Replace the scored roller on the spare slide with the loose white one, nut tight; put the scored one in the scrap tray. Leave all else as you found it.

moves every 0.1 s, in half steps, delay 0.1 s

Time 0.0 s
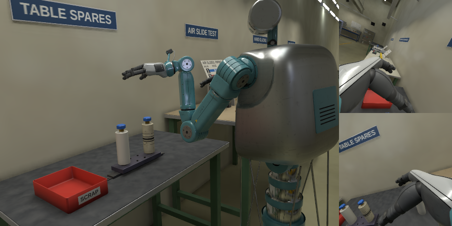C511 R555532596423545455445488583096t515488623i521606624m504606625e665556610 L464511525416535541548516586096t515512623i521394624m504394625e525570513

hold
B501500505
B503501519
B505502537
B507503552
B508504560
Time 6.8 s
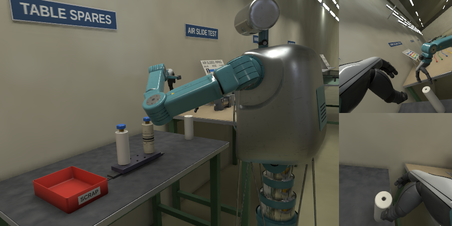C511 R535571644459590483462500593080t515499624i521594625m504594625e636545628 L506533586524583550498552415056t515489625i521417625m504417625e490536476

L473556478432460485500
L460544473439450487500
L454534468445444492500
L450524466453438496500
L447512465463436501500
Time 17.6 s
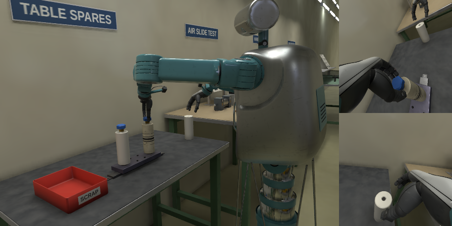C511 R536571644459590483462500593080t515499624i521594625m504594625e636546628 L473564560500600500507500400046t515484624i521423625m504423625e485506466

L500500500500586500500e500568538
L500500497500598500500
L499502498500604500500t500495500i500505500m500505500
L498500501498606501500
L501500502498590501500t500495500i500505500m500505500
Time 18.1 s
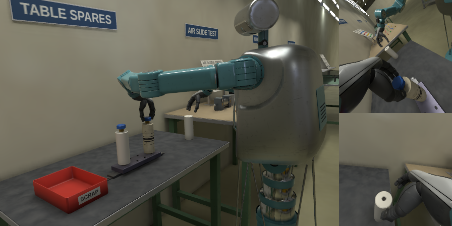C511 R535571644459590483462500593080t515499624i521594625m504594625e636545628 L472564560500600500428500431039t515481624i521426625m504426625e487517484

L503500500500550500500t500496500i500505500m500505500
Lt500499500i500501500m500501500
Lt501485497i499509498m500504499
Lt502473492i499516495m500507497
Lt502478494i499513496m500506498
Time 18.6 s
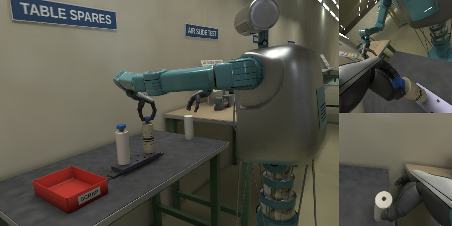C511 R535571644459590483462500593080t515499624i521594625m504594625e636545628 L473564560501600500415501448031t516477624i521432625m504431625e489516492

Lt502477493i500514496m500506498
L500498503500486503500t502474492i499516495m500507498
L500498503498446501500t502473491i499517495m500508497
L500498503500412500500t502471490i499519494m500510497e474498393
L498498501503398500500t501473492i499518495m500509498
L498500501501398502500t501476493i499516496m501508498
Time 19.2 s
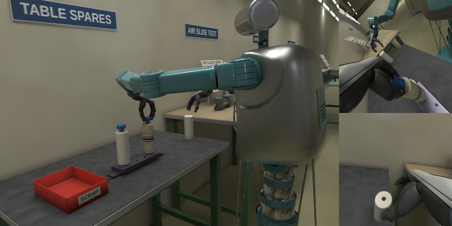C511 R535571644459590483462500593080t515499624i521594625m504594625e637545628 L473564560500600499444499417030t516476624i522432625m504431624e485516475

L498500501500404500500t501479494i499514496m501507498
L498500501502412499500t501482495i499511497m501506498e498466458
L500500500502416499500t500485497i499509498m500504499
L500500500502416499500t500487497i499508498e499482493
L500500500500412500500t500488498i499508498
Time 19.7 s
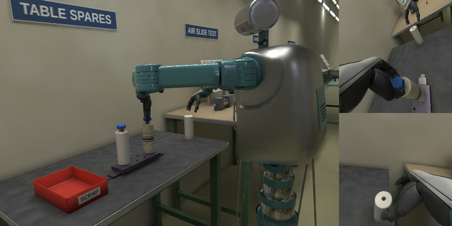C511 R536571644459590483462500593080t515499624i521594625m504594625e636545628 L473564560500600500523500403031t515477624i521431625m504430625e484509465

L498500501500406500500t502488498
L498500501500396500500t502486497i499510498m500506498
L497500500500388500500t502485497
L497500500500384500500e514496591
L499500498500382500500t501486497
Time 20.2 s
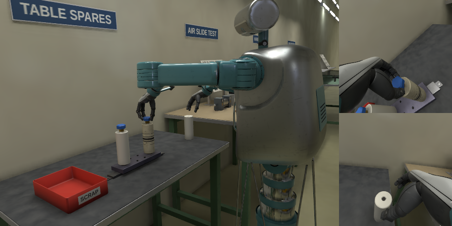C511 R535571644459590483462500593080t515499624i521594625m504594625e636545628 L472564561500600500591500459031t515477624i521431625m504431625e486509480

L499500498500384500500
L499502498499384498500e537498601
L502502499499384498500t501487497i500508498m501504499e546474599
L502500499498406501500t500493499i500505499m500502500e542476579
L502500499498452501500t500499500i500501500m500501500
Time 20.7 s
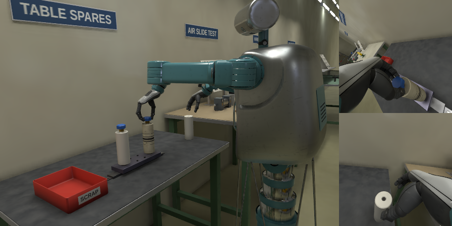C511 R535571644459590483462500593080t515499624i521594625m504594625e636545628 L472564560500600501581500559031t515477624i522431625m504430625e495506504

L503500500500508500500t500501500i499499500m500499500e500482497
L503500500500564500500t500502500i499499500m500499500e478464453
L503500500500600500500t500502500i500498500m500498500
L502502499499614498500t500503500i500498500m500497500
L502502499500616497500t500505500i500493500m500494500
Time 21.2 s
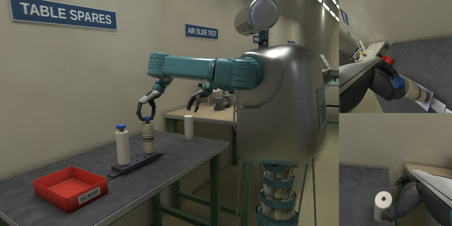C511 R536571644459590483462500593080t515499624i521594625m504594625e637545628 L472564560499600500597501524036t515480625i521428626m504428625e490501492

L503498500502616499500
L503498500502614499500i500496500e479502399
L500498500502614499500t500501500
L499500498502608499500
L499498498503594500500e497506451
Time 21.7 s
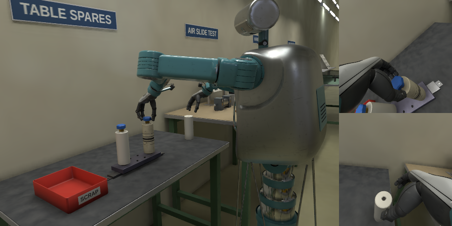C511 R536571644459590483462500593080t515499624i521594625m504594625e637545628 L473564560500600499569499428047t515484625i521422626m504423625e485502469

L497498500502584499500
L496498501502580499500
L496500501502578499500
L497500500501578502500e497552512
L500500500501586502500e499568534
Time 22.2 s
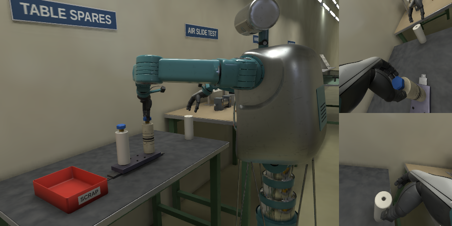C511 R535571644459590483462500593080t515499624i521594625m504594625e636545628 L473564560500600500501500400047t515484625i521422626m504423625e485508467

L499502498500596500500
L499500498500602500500t500494500i500506500m500505500
L500500500500606500500
L500500500500594500500i500507500m500505500
L501500502498554501500t500495500i500505500m500505500
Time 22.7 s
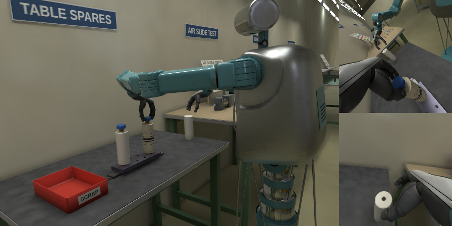C511 R535571644459590483462500593080t515499624i521594625m504594625e636545628 L472564560501600501423501436038t515480625i521427626m504427625e488517489

Lt500498499i500503499m500501499
L499500498498504504500t500487497i500508498m500503499
Lt501476494i499514496m501506498
Lt503469490i499520494m501509497
L501498502500498500500t502471491i499519494
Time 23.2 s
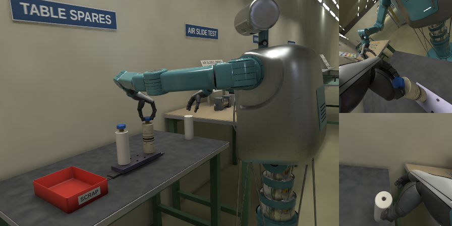C511 R535571644459590483462500593080t515499624i521594625m504594625e636545628 L472564560500600500414500449031t516477624i521431625m504431625e489516493

L501498502500468500500i499520494m500509497
L501498502500428500500t502475492i500518495m500508498
L501498502500404500500t502478494i500515496m500506499e474496390
L498498501502398499500t501481495i500513497m500505499
L498500501502402499500t501485497i499510498m500504499
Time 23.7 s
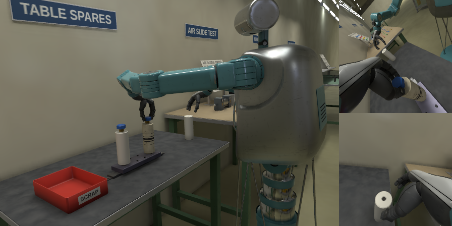C511 R535571644459590483462500593080t515499624i521594625m504594625e636546628 L473564560499600499451499413030t515477624i522432625m504431625e485516473

L500500500502408499500t501488497i499508498m500503499
L501500502502414499500t501490498i499507498m500502499e500466464
L501500502500416500500t501492499i499506499
L500500500500416500500t502491498
L500500500502414499500t503487497i499509498m500504499
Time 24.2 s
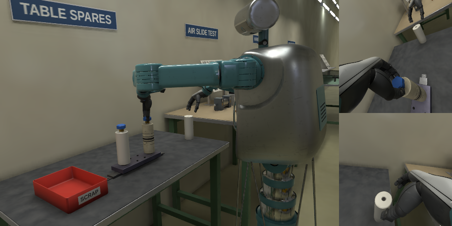C511 R535571644459590483462500593080t515499624i521594625m504594625e637545628 L473564560499600500529500404032t514477624i521431626m504430625e485509465

L498500501502406499500
L498500501499394498500i499510497
L498500501499386498500t502487497i499511497m500505499
L498500501500382500500t502486497
L500500500498382501500t502484496i500512497e522504602
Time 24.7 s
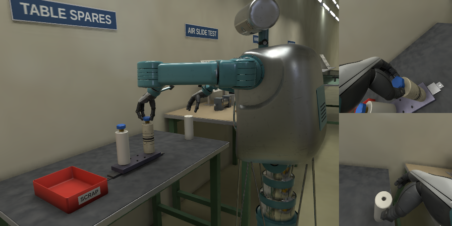C511 R535571644459590483462500593080t515499624i521594625m504594625e636545628 L472564561501600501594500465031t515477624i521431625m504431625e486509481

L500500500497382500500
L500500500496384498500e541490606
L502500499497386500500t503486497i499510498e548472599
L502500499498416501500t502494499i499504499m500502499
Lt500501500i500499500m500499500
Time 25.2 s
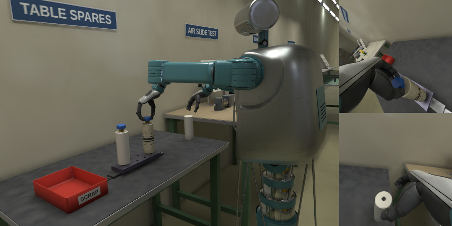C511 R536571644459590483462500593080t515499624i521594625m504594625e636545628 L472564560499600501579500561031t515477624i521431626m503431625e495507505

L503500500499524498500e495472484
L503500500499576498500t500502500i500499500m500498500
L504500499499606498500t500502500i500499500m500498500e465464421
L502500499499614498500t500504500i500496500m500496500
L502500499499614498500t500505500i500493500m500495500
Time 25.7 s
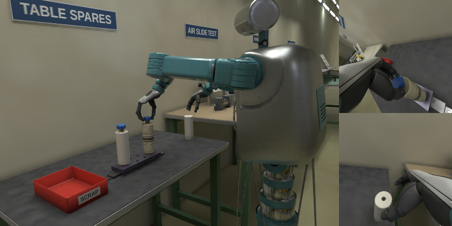C511 R535571644459590483462500593080t515499624i521594625m504594625e637545628 L472564561500600500598500517037t515479624i521428626m503428625e489500491

L502500499500614500500i500494500
L502500499502614499500i500497500m501497500
L502500499502614499500
L500500497502604499500e494508438
L499500498502590499500
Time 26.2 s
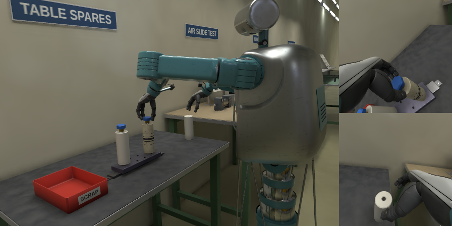C511 R535571644459590483462500593080t515499624i521594625m504594625e637545628 L473564560500600500565500424046t515484624i521422626m504423625e485502468

L497498500502582499500
L497500500500578500500
L496500501500578500500
L497500500500580500500e498558520
L500500500500588500500e501570540
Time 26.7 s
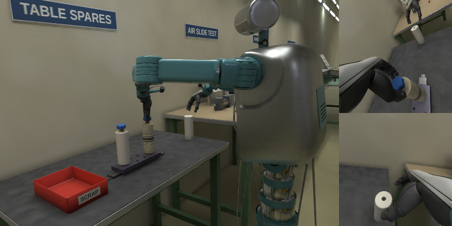C511 R536571644459590483462500593080t515499624i521594625m504594625e637545628 L473564560500600500497500400047t515484624i521422626m504422625e485509467

L500502497500598500500t500498500i500502500m500501500
L500502500500604500500t500494500i500506500m500505500
L498500501500606500500
L500500500498584501500t500495500i500506500m500505500
L502500499498542501500t500496500i500505500m500505500
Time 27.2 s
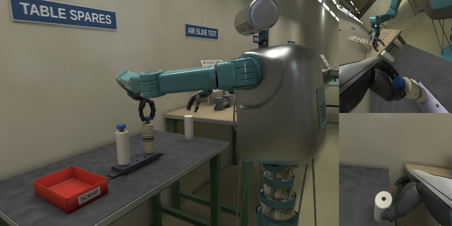C511 R535571644459590483462500593080t515499624i521594625m504594625e636545628 L472564560501600501421501439037t515479624i521428626m504427625e489517491

Li500503499m500501499
Lt501480495i499512496m500505498
Lt503466488i499521492m500509496
L500498503498494501500t504466488i499522493m500510497
L500498503498458501500t503467488i499522493m500511497
